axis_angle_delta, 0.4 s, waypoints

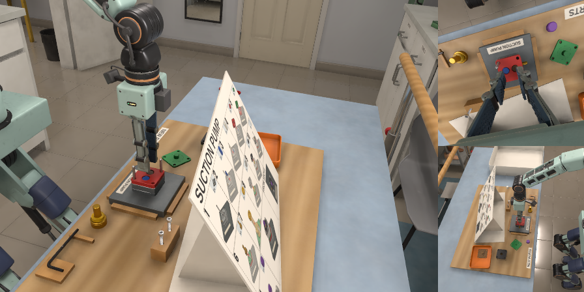R 479 -5 115, 0 1 -100, 0 100 1, 26. Base. Camera 778 -587 569, -20 82 -54, 96 27 6

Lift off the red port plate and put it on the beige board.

position: -0.1 0.0 -0.4; rotation: -0.93 -0.37 -0.06 0.3; gripper: 6.6
